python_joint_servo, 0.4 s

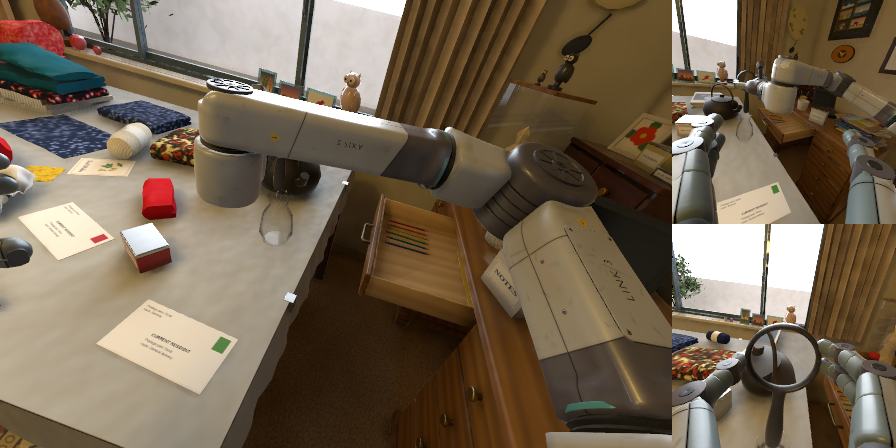R joints 132 39 -98 102 -164 101 -11, 785 -284 411, 77 -63 -1, -62 -76 18, 75, tips 0 -48 146, 12 43 146, -12 45 147. L joints 59 39 -17 118 -75 56 -113, 551 50 425, 22 -97 -7, -96 -23 13, 126, tips 0 75 145, 12 -74 147, -12 -74 147. Torso joints 87. Camera 280 -52 584, 63 -53 -57, -52 -83 20
right.servo_j([2.299, 0.688, -1.719, 1.778, -2.854, 1.760, -0.200])
right.gripper.move(0.075)
right.move_thumb(0.000, -0.048, 0.146)
right.move_index(0.012, 0.043, 0.146)
right.move_middle(-0.012, 0.045, 0.147)
left.servo_j([1.026, 0.674, -0.301, 2.056, -1.301, 0.981, -1.977])
left.gripper.move(0.126)
left.move_thumb(0.000, 0.075, 0.145)
left.move_index(0.012, -0.074, 0.147)
left.move_middle(-0.012, -0.074, 0.147)
torso.move(0.087)

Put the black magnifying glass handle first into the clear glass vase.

right.servo_j([2.349, 0.655, -1.858, 1.742, -2.810, 1.721, -0.084])
right.gripper.move(0.060)
right.move_thumb(0.000, -0.022, 0.142)
right.move_index(0.012, 0.023, 0.143)
right.move_middle(-0.012, 0.022, 0.144)
left.servo_j([1.019, 0.674, -0.301, 2.055, -1.301, 0.980, -1.983])
torso.move(0.089)
